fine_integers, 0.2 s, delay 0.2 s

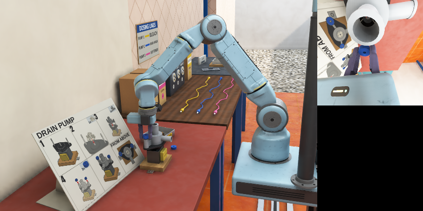R 501 203 150, 1 0 -100, -99 -10 -1, 24. Base. Camera 51 1283 643, 33 -89 -30, -94 -33 -5
50098,20313,15024,-23298,20978,-41,2365,0,0,0

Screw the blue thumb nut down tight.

50347,21285,15018,-11788,29088,54,0,6,-6,-1
